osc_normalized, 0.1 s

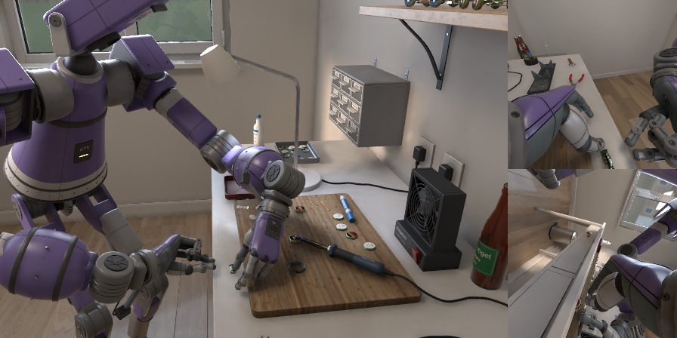R 517 -6 784, 60 72 -34, -75 65 6, 0, tips 15 38 124, 16 56 126, 6 44 74, -10 40 66. L 596 2 788, -37 -35 -86, -72 69 3, 28, tips 15 -17 124, 15 -76 125, 6 -43 74, -10 -40 66. Camera 1049 -498 1316, -58 71 -40, 78 63 -1

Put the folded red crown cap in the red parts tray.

[-0.024, -0.029, 0.012, 0.000, 0.000, 0.000, 1.00, 0.000, 0.000, 0.000, 0.000, 0.000, 0.000, 0.000, 0.000, 0.000, 0.000, 0.000, 0.000, -0.026, 0.022, 0.002, 0.011, -0.018, 0.013, 0.37, 0.001, -0.019, 0.000, 0.001, 0.009, -0.001, 0.000, 0.000, 0.000, 0.000, 0.000, 0.000]
